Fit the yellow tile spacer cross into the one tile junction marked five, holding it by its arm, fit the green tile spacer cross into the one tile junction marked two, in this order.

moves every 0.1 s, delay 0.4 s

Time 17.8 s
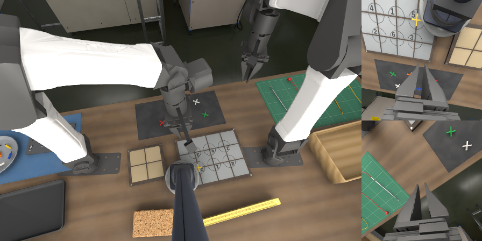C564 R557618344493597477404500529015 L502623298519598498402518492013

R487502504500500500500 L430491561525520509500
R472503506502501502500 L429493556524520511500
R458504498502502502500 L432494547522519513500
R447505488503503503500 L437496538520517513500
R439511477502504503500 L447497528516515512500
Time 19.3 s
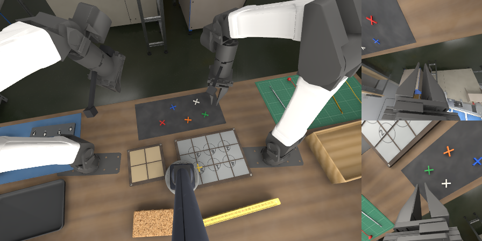C564 R529630326494596474404501529015 L451614334515590541406500533013

hold
hold
hold
hold
R497511494497501500500
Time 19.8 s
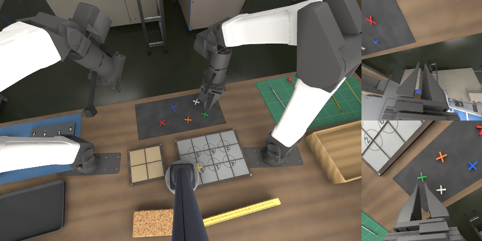C564 R524633326491597477405499532015 L451614334515590541406500534013

R497516493
R496518492497502500500
R496518493
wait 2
R496507497498501501500
hold
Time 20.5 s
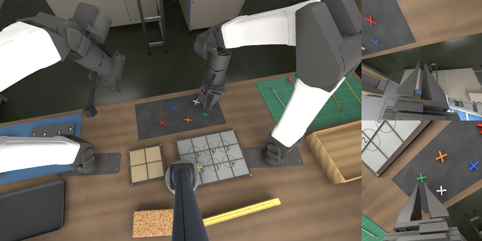C564 R524635325491597476406499533015 L451614334515590541406500534013

hold
hold
hold
R498508494496501500500
R498511494495501499500
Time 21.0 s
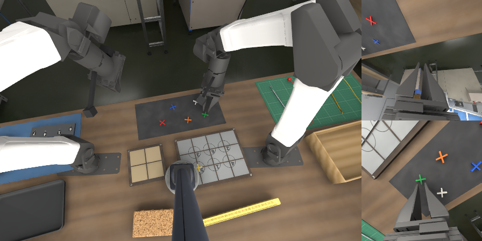C564 R524636326490597477406498533015 L451614334515590541406500534013

R498513493494501499500
R498513493494501499500
R498511494
hold
hold
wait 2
